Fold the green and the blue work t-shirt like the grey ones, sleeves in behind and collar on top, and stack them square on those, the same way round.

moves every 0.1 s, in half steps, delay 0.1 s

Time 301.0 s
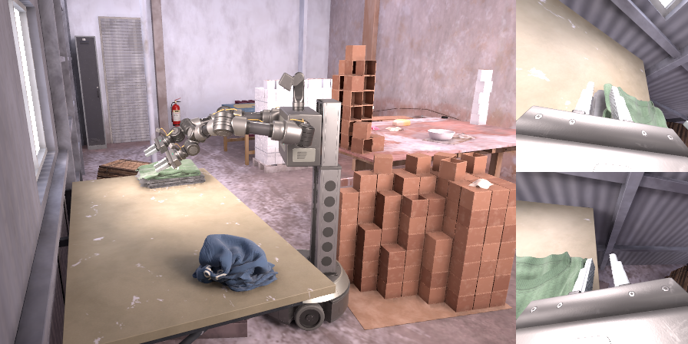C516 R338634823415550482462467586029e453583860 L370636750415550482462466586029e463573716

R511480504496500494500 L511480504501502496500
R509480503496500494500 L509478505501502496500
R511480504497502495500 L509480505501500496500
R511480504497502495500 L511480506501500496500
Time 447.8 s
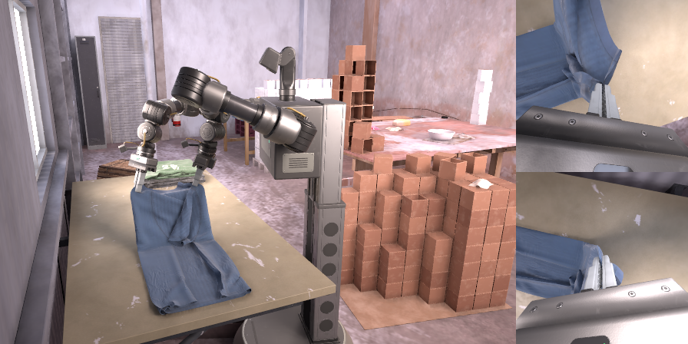C516 R392617595478594475426500567004e431544669 L443617614466594504513500599003e451521562

L500498500
hold
hold
hold
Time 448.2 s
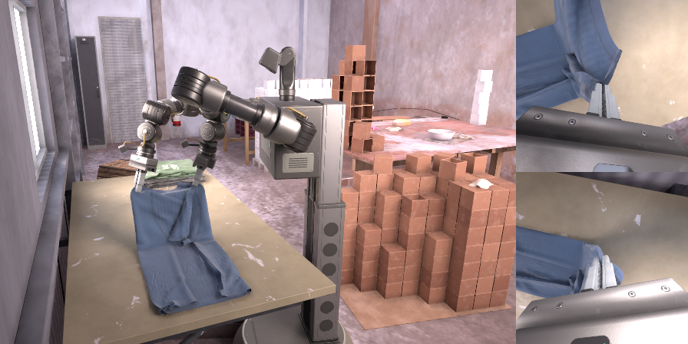C516 R392617595478594475426500567004e431544669 L443616614466594504513501599003e451521562

hold
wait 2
R499498502 L501500503 B500500501
B500500503
R501500504499502502500 L499500504 B500500505
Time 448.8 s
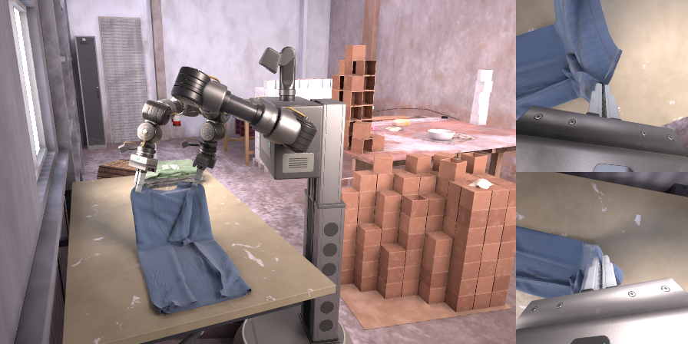C516 R392617595478594475426500567004e431544668 L443616614466594504513501599003e452521562

R499500508 L498500506 B500500507
R496500511500502500500 L497500508502502501500 B500500508
R495498515500504500500 L497498509502504501500 B500500510
R494500517500504500500 L498498512500504500500 B500500512
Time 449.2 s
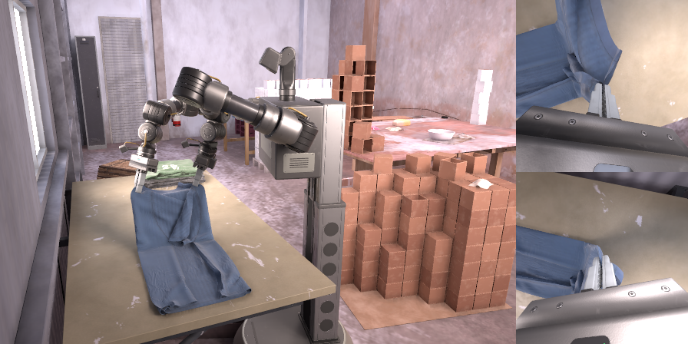C516 R393617594478594474425500566004e429544668 L443616613466594504512500599003e453521560

R493500521500504500500 L498500514500504500500 B500500515
R492500525500504500500 L497500516500504500500 B500500516
R491500528500506500500 L496500520500506500500 B500500517
R489500534500508500500 L494500523500506500500 B500500518
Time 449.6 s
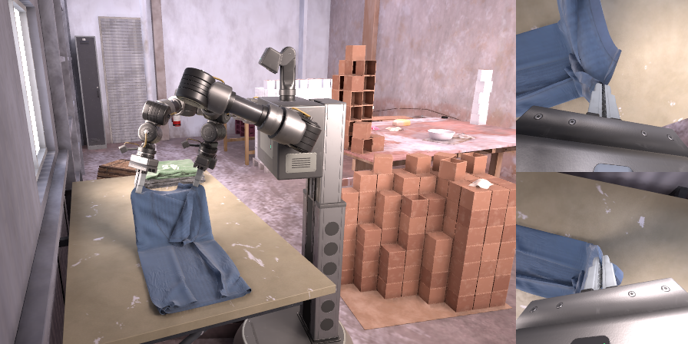C516 R393617592478594474424500565004e426544668 L443616612466594503510500599003e457522558

R487500538500508500500 L492500525500506500500 B500500520
R487498540500506500500 L491500527500508500500 B500500521
R487498540500508500500 L491500527500508500500e496498518 B500500522
R486500542500508500500 L493498529500508500500 B500500522
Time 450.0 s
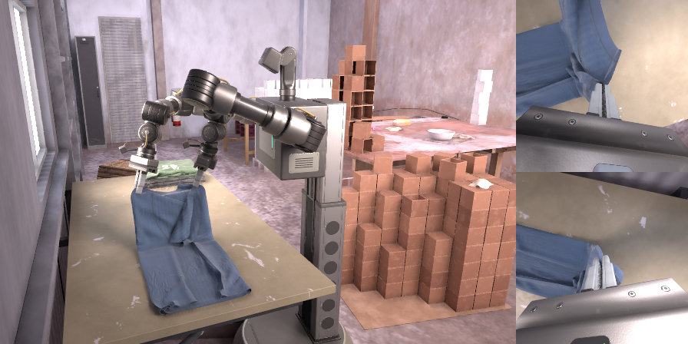C516 R394617591478594474424500565004e422543668 L444617611466594503510500600003e461522557

R487500546500508500500 L492498531500508500500 B500500523
R484500549502510501500 L491500533500510500500 B500500523
R481500551502510501500 L489500532502510501500 B500500523
R484500549500510500500 L489500532502510501500 B500500523
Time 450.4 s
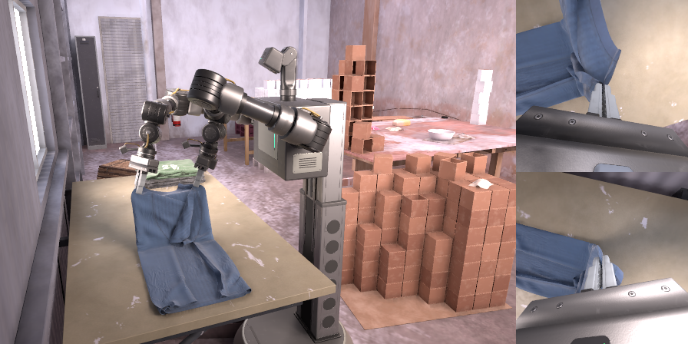C516 R394617591478594474424500565004e417543668 L444616611466594503509501600003e466523555

R484500549500510500500 L489498534500510500500 B500500524
R484500549500510500500 L491498533500508500500 B500500524
R484498549500510500500 L491500533500508500500 B500500523
R484500549500508500500 L491500533500510500500 B500500522
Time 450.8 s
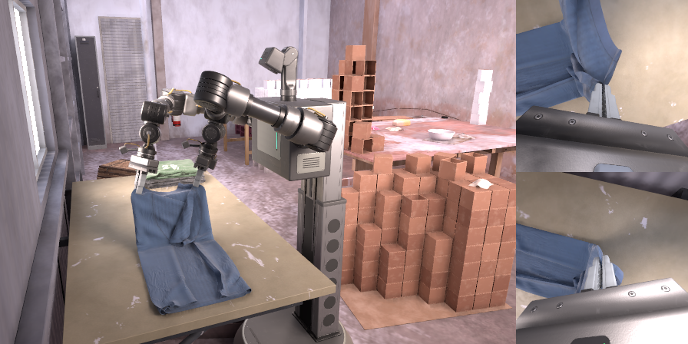C516 R394617590478594474424500565004e412543668 L444616611466594503509500600003e471524555

R484500549500508500500 L491500533500510500500 B500500521
R484500549500510500500e490492543 L489500532500510500500 B500500521
R485500546500510500500 L489500532500508500500 B500500520
R486498542500508500500 L493498529502508501500 B501500518
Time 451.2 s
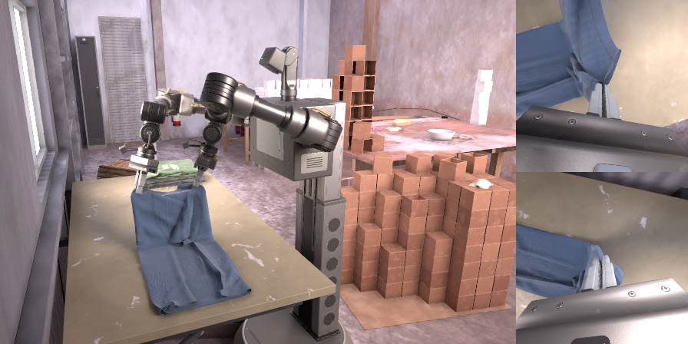C516 R394617591478594474424500565004e407543669 L443617612466594503510501600003e475525556

R486498542500508500500 L493498527502508501500 B501500516
R487500540502508501500 L491500527500508500500 B500500515
R487502538502508501500 L492500525500508500500 B499500514
R489500532500506500500 L495498522500506500500e496496518 B500500512
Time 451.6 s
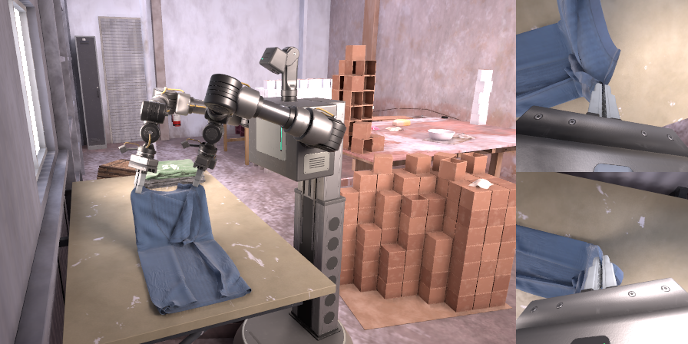C516 R393617592478594474425500566004e404543670 L443616612466594504511500599003e477526556

R491498528500506500500 L498498520500504500500e496494518 B500500510
R491500527 L496500518500504500500 B500500509
R492500523500504500500 L495502515500504500500 B500500507
R494500517500504500500 L496500511500504500500 B500500504
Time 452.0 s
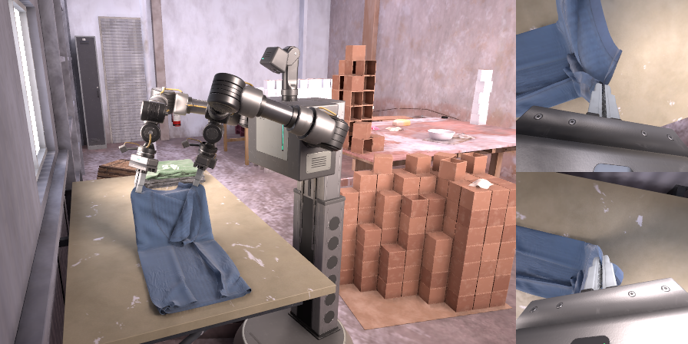C516 R393617594477594474425500566004e402543671 L443616614466594504512500599003e479526557

R496500513500504500500 L497498509500504500500 B500500502
R498500512 L499498508
R499498510 L500500506
R497498508500502500500 L499500504500502500500
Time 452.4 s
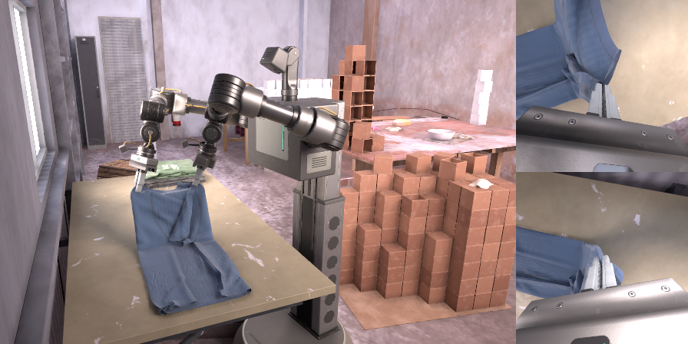C516 R392617596477594475426500568004e402543673 L443616615466594504513500599003e479526558

hold
hold
hold
hold
R506486487e507480485 L506486487
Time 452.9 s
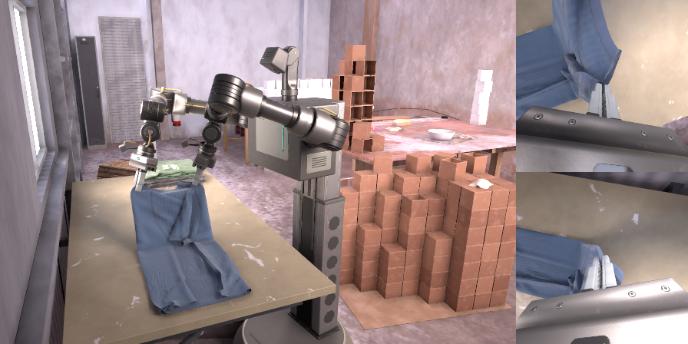C516 R392617597477594475427500568004e402543673 L442616615466594504514500599003e479526558

R511474474e515458473 L511474474501498498500
R514466465499502502500e519452466 L515468467501496496500
R516468463e520458465 L517470468499496496500
R513468466500502500500e519466466 L514470469
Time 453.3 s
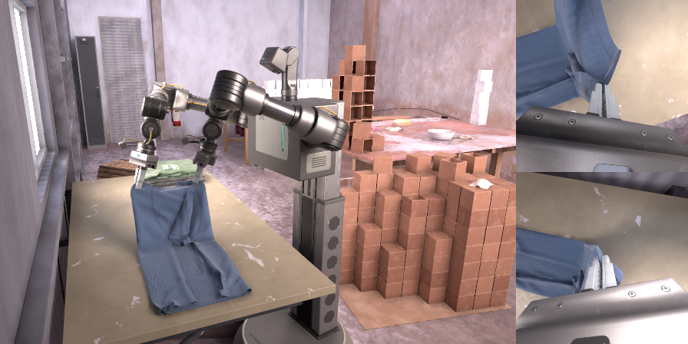C516 R394611591477594475427500569004e405534667 L444611610467594504512500599003e483521553

R510470470500502500500e519472468 L512470470499496497500
R510470470e521470469 L511470472499496496500
R513468468499502502500e523466468 L514470471
R516468465e524470466 L516472465501496498500
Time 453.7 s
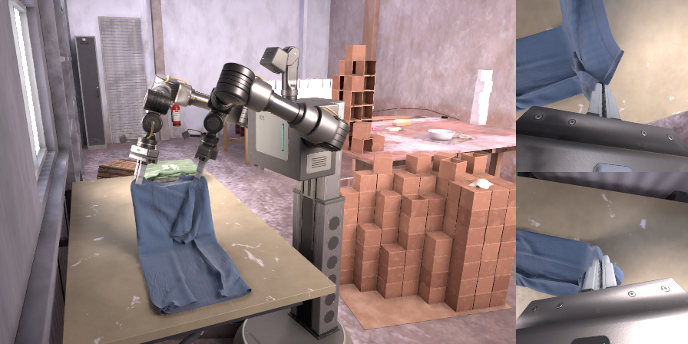C516 R396605584476594475428500569004e410527660 L447605604469595503510500600003e488516547

R517472461500502500500e523480463 L517472461501496498500
R515474461e523484461 L517474461
R514474463500502500500 L516474463499496497500
R515472461 L516472463
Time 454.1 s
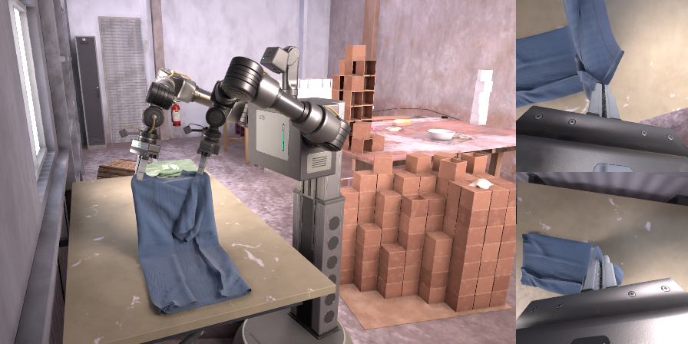C516 R400599576476594476429500570004e415523652 L451599595470595502508500600003e494513539

R517474461e531478462 L517474461501496498500
R517482461499502502500e536474461 L517482461501498498500
R517488461499504502500 L517490461
R517492461500504500500 L515494461499498497500
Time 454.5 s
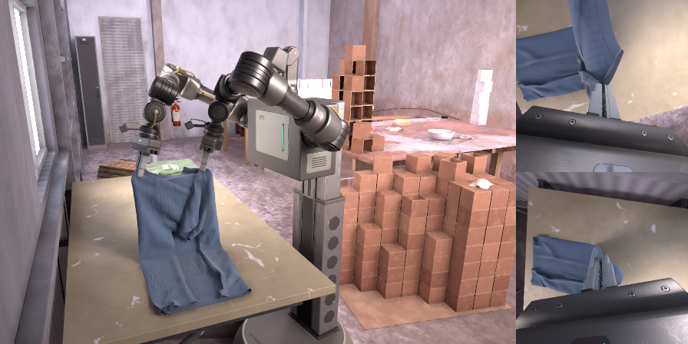C516 R404594568475594476430500571004e422519644 L454594587471596502506500600003e500511532

R514494463500504500500 L515494461
R514496463 L516494463501498498500
R515496461500504500500 L517496461501498498500
R518502458 L520504458499498497500
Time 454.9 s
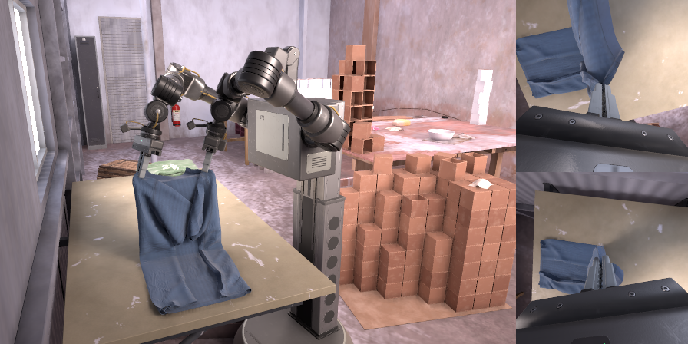C516 R407593559475594477431500573004e428520635 L458593579472596501504500600003e506511525

R519512454 L519512454499498497500
R520518452 L519516454501498498500
R519516456 L519516456501498496500
R511508474 L511510472
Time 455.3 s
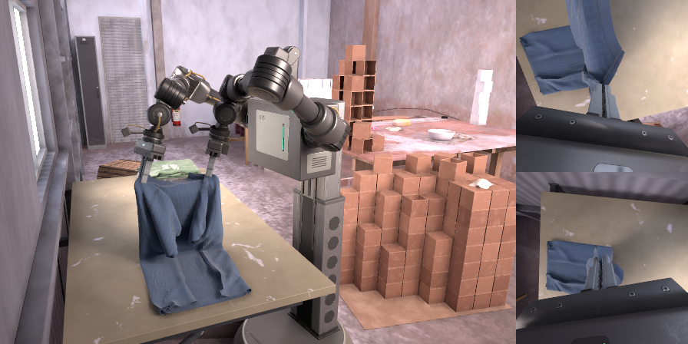C516 R411596549475594477432500573004e436524625 L462596569474596501503500600003e512514517

R504502493
hold
hold
hold
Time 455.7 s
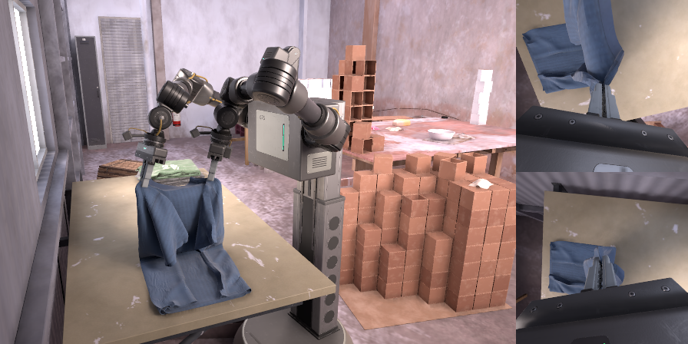C516 R412596547475594477432500574004e436524624 L463596566475597501503500600003e513515516

hold
R501500496 L501498496
R499500497 L501498498
hold
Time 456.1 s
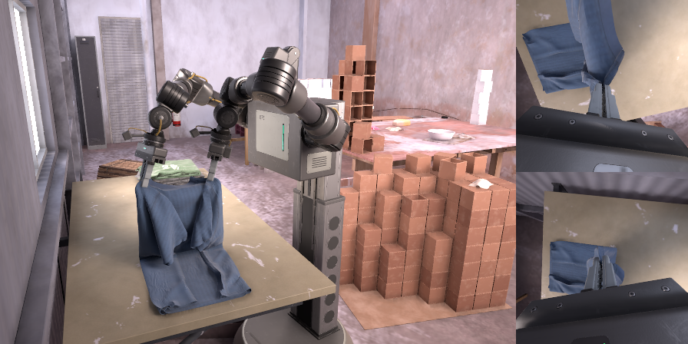C516 R412596547475594477432500574004e436524624 L463596566474597501503500600003e513515516

hold
R500500500
hold
hold
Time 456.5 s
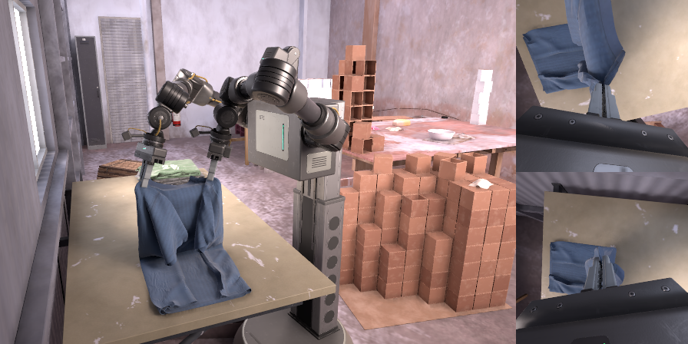C516 R412596547475594477432500574004e436525624 L463596566475597501503500600003e513515516

hold
hold
hold
hold
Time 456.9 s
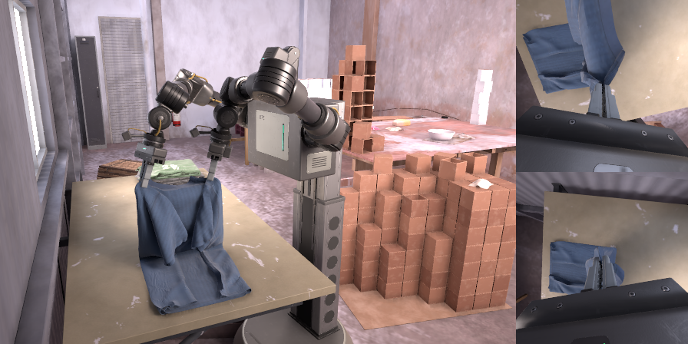C516 R412596547475594477432500574004e436525624 L463596566475597501503500600003e513515516

hold
hold
hold
hold
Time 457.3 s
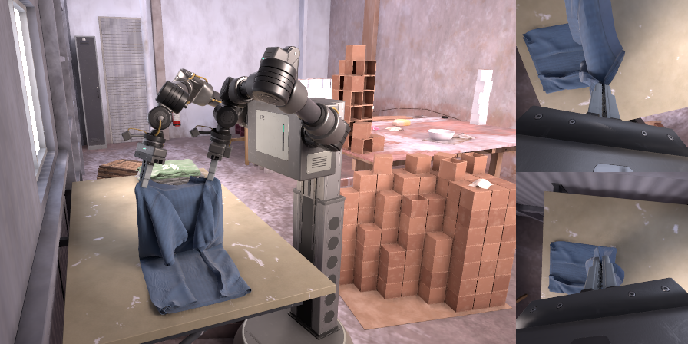C516 R412596547475594477432500574004e436525624 L463596566475597501503500600003e513515516

hold
hold
hold
hold
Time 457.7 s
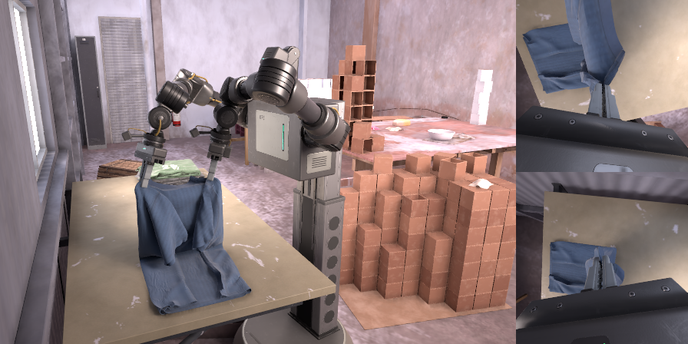C516 R412596547475594477432500574004e436525624 L463596566475597501503500600003e513515516

hold
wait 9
R499500502 B500500501
R499500504 L499500502 B500500502
R499498504 L499500504e500492506 B501500504
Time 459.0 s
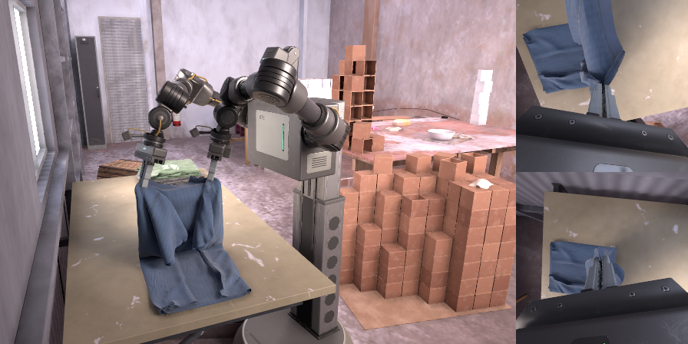C516 R412597547475594477432500573004e436524624 L463596566475597501502500600003e513515516

R500498506 L501500504 B501500506
R497500508500502500500 L500498506 B502500508
R496500511500504500500 L499498508500502500500 B502500510
R492500516 L497500509500504500500 B502500511
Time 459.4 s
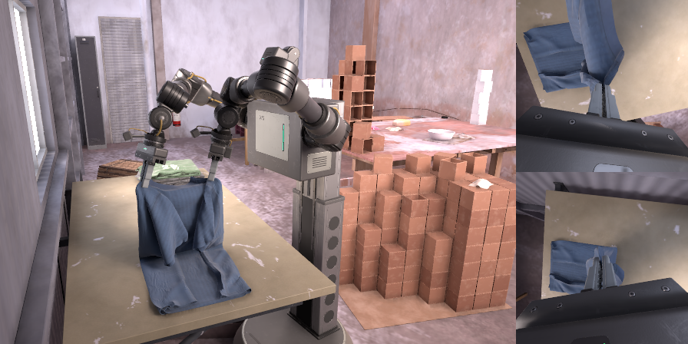C516 R413596545475594477431500573004e435524622 L464596565474597500501500600003e515514516

R491500520500504500500 L494500513500504500500 B502500513
R490500524500506500500 L492498516500504500500 B503500514
R489498528 L492500518500504500500 B503500516
R487498527500504500500 L492500518500506500500 B503500517
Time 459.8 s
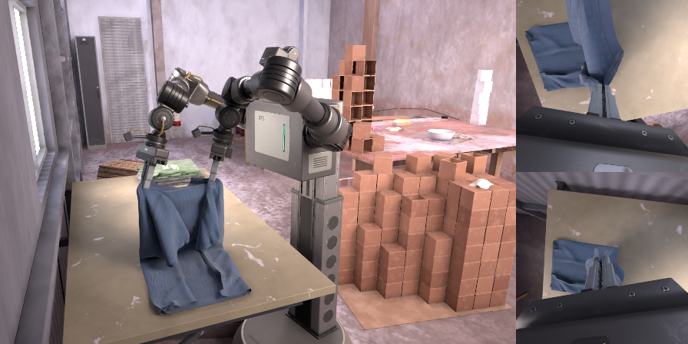C516 R414596544475594476431500572004e431523621 L465596564474597500500500600003e517514516

R486500531500506500500 L491500520500506500500 B504500518
R484500535500508500500 L488500523500506500500 B504500519
R482500536500508500500 L486500525500506500500 B504500520
R481500540500508500500 L487498527500508500500 B504500521
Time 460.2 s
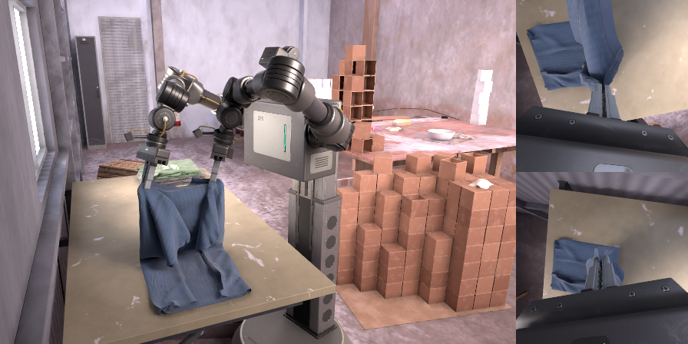C516 R415596543476594476430500571004e425522619 L465596564474597500499500600003e519514517

R480498542500508500500 L487498527500508500500 B504500522
R480498542502508501500 L486500529500508500500 B504500522
R479500544502508501500 L484500529500508500500 B505500523
R477500545500510500500e474490536 L484500530500508500500 B505500524
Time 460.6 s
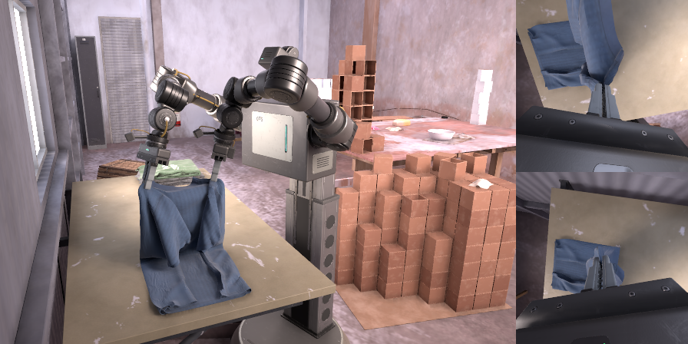C516 R416596542476594476429500571004e419521617 L466596563474597499499500600003e521513518

R475500544500510500500e475488536 L482500530502508501500 B505500524
R476500547500510500500 L482500530500510500500 B505500524
R477500549500510500500 L484498530500510500500 B505500524
R475500549500510500500 L483498532500508500500 B505500524
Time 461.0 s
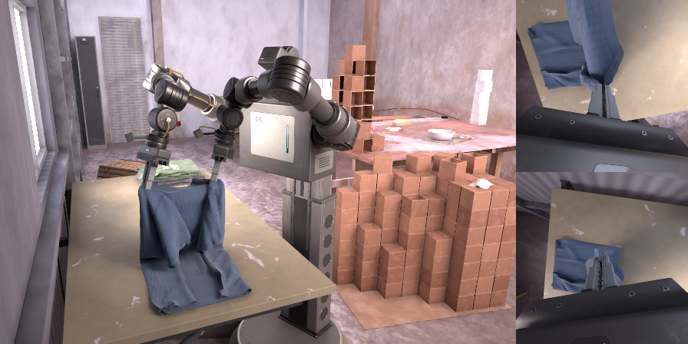C516 R416597541476594476429500571004e413519614 L466596563474597499498500600003e524514519

R474498548500510500500 L481500532500508500500 B505500524
R474498548502510501500 L481500532500510500500 B504500524
R474500546502510501500 L482500530500510500500 B504500523
R476500547500508500500 L484498530500508500500 B504500522
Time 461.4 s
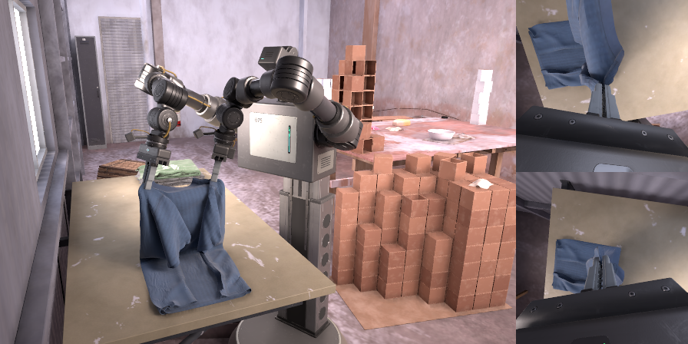C516 R416596541476594476429500570004e408519611 L466596563474597499498500600003e526514521

R477500545500508500500 L484498530500508500500 B505500521
R475500544500510500500 L482498530500508500500 B504500520
R475500542500510500500 L482500528500508500500e481494519 B504500519
R478500541500508500500 L485500527500508500500e484494518 B504500518
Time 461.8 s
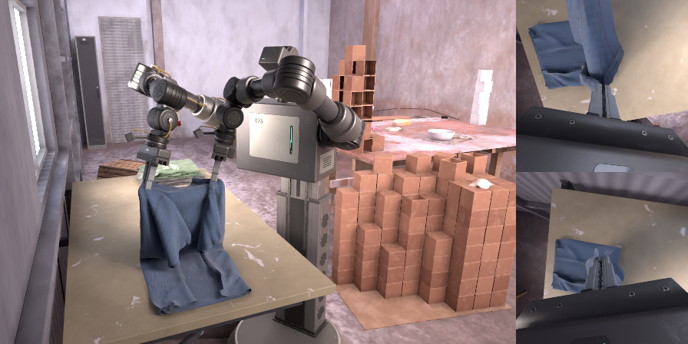C516 R416597542476594476429500571004e402518610 L466596563474597499498500600003e527513524

R481498538502508501500 L486500525500508500500 B504500517
R482500534502508501500 L486500523502508501500 B503500516
R481500534500506500500 L489500522502506501500 B502500515
R482500530499506502500 L489498520500506500500 B502500513
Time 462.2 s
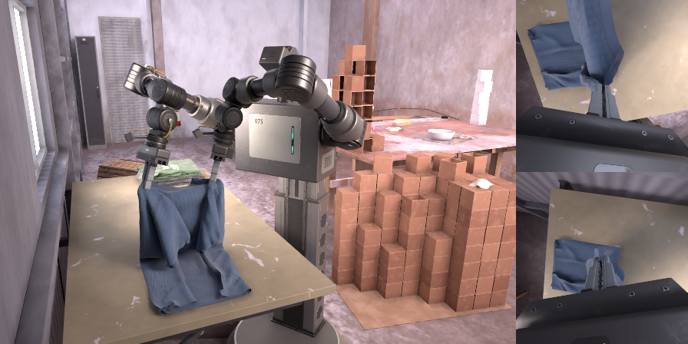C516 R415597542476594476430500571004e399519608 L465596563474597500499500600003e528513525

R484498529499506502500 L487498519500506500500 B502500511
R487498527500506500500e491494522 L488500517500504500500 B502500509
R488500523500506500500e491494520 L491500514500504500500 B502500508
R490500518 L492500512500504500500 B502500507
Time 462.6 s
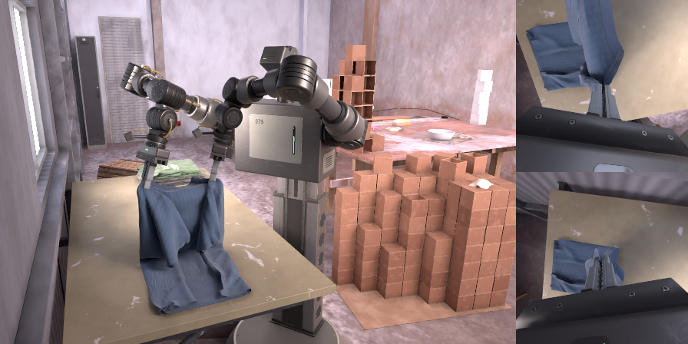C516 R414596544475594476430500572004e397518608 L465596564474597500499500600003e528513526

R491500514500502500500 L495500509 B501500505
R492500512502502501500 L496500507500502500500 B500500503
R494498511500504500500 L496498507
R495498509 L496498505500502500500
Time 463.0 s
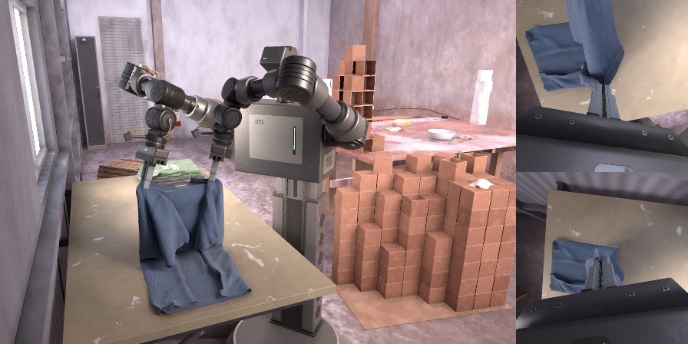C516 R413597545475594476431500572004e396518608 L464596565474597500500500600003e528513527

R496500507500502500500 L496500505
R497500503 L499500502
hold
hold
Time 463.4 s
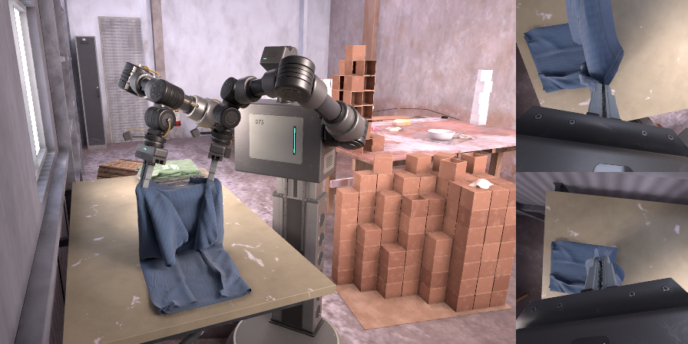C516 R413596546475594477432500573004e395518609 L463596565474597500501500600003e528513528

hold
hold
R506510487e508496490 L506510487498500499500
R511522474498500499500e518492478 L511522472
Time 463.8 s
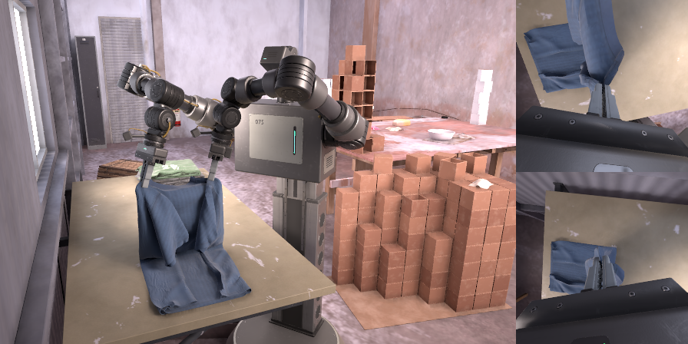C516 R413597546475594477432500573004e396518608 L463596565474597500501500600003e528514527

R514526465496502499500e521490475 L516528465498498499500
R516526465496502499500e521492473 L516526465496498499500
R514524469496500499500e517502474 L514526469
R511524472496500499500 L514526471497500497500
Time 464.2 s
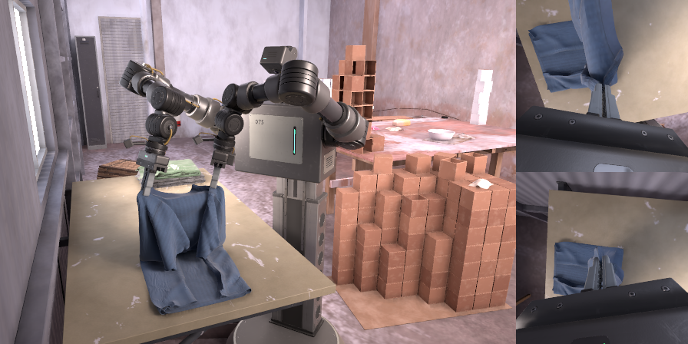C516 R416602539476594475432502573004e400517602 L467602558475597498501502600003e530517523

R511528472496502499500 L512528470495498496500
R512530470494502498500 L512530470496496494500
R512532470494502498500 L512530470497496495500
R512530470496502499500 L512530470496496494500
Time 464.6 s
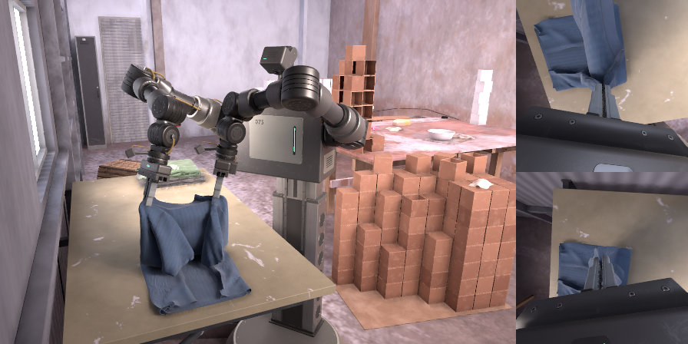C516 R418609532477593472433505574004e402522596 L469609552478597495499505600003e531521520

R514530471496502499500 L513530473495496496500
R513530473494502498500e504532476 L513530473495496496500
R511530472494504498500 L512530470496496494500
R511532472496504499500 L512532470496496494500
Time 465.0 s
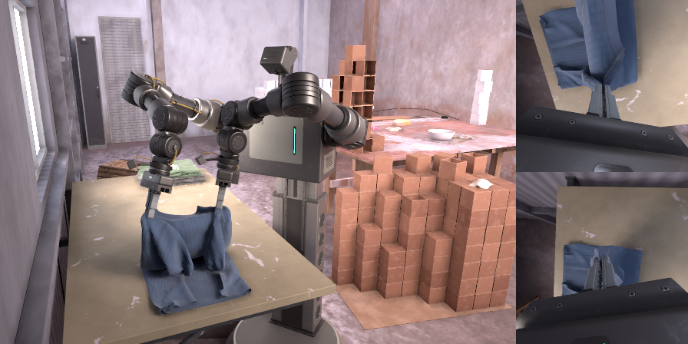C516 R421616526477593470434508575004e403528590 L472616545481598491497508600003e531525518

R513536468494502498500 L514536469496494494500
R516538465494502498500 L516538465493494496500
R516540465494504498500 L516540465493494496500
R513540466492504497500 L516540465493494496500
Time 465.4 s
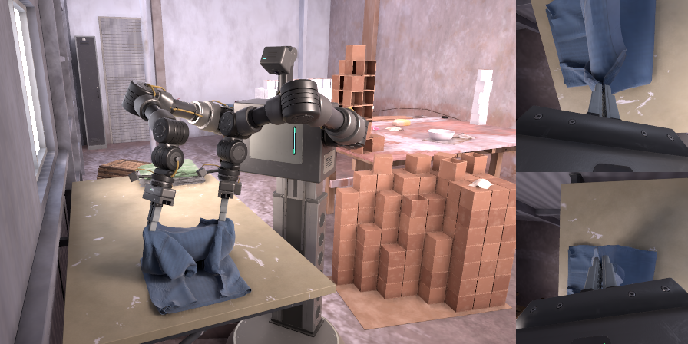C516 R424624519478592467436512576004e406535584 L475624538485598487493512599003e530530516

R513540466492504497500 L516540465495492496500
R513540466495502496500 L513540466495492496500
R514540469495502496500 L512540470495494496500
R513536473494502498500 L511538474495496496500
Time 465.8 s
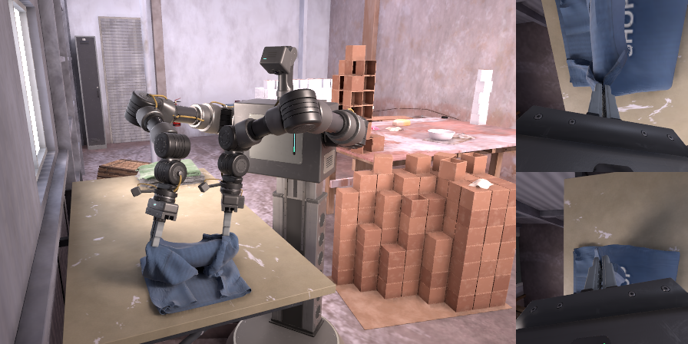C516 R427633511480591464438516577004e409543579 L478633531489598483488516598003e530536514

R510534476494502498500 L510534476494496498500
R509534478494502498500 L511534478494494498500
R509534478 L511534478494494498500e494518500
R510534476496502499500 L510534476495496496500
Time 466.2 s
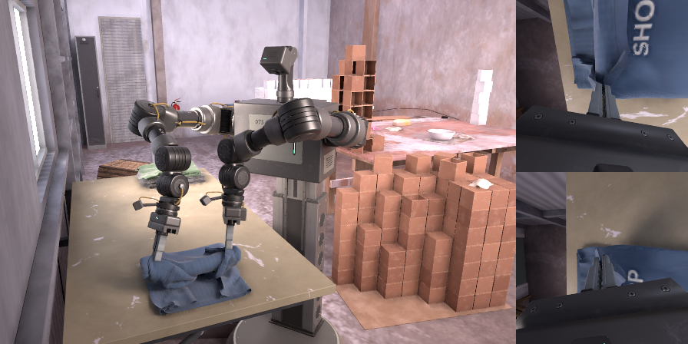C516 R430641506480590461439520577004e412550576 L480641525492597479485520597003e529541513

R509534478494502498500 L509532478495496496500
R507534479494500498500 L509534480497496497500
R508534484494500498500e509524490 L508534482497496497500
R508530484494500498500 L508530484495498496500
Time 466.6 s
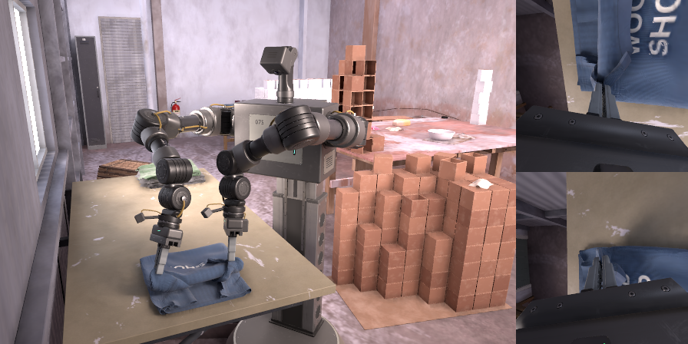C516 R431648501481589459440523577004e414556574 L482649520495597476483523596003e528547512

R505518491 L505520491
R501506498
hold
hold
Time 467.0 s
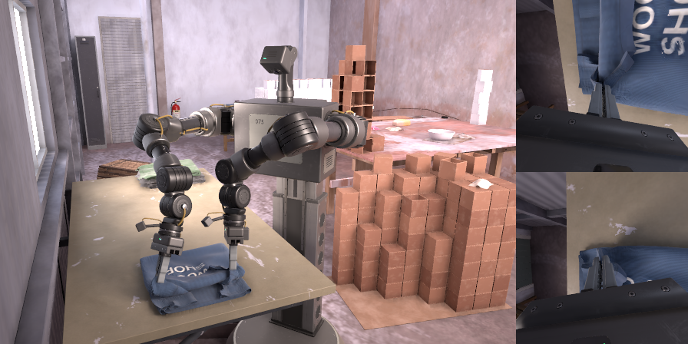C516 R432652500482588457440525576004e415558573 L483652519497596474483525595003e527548513

hold
hold
L499498502
R497498501
hold
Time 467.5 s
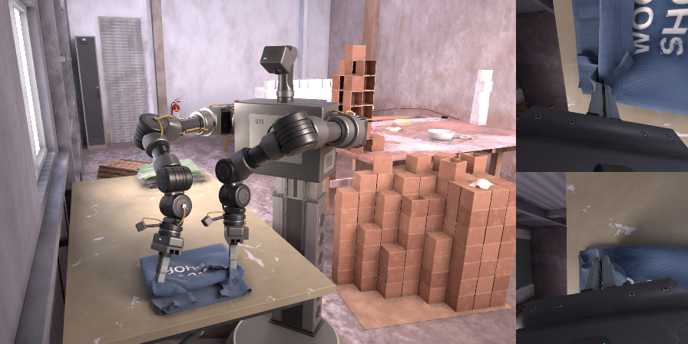C516 R432652500482588457440525576004e415558573 L483652519496596474483525595003e527548513

L500500500
hold
hold
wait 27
R506510487499500497500 L506510489500498500500
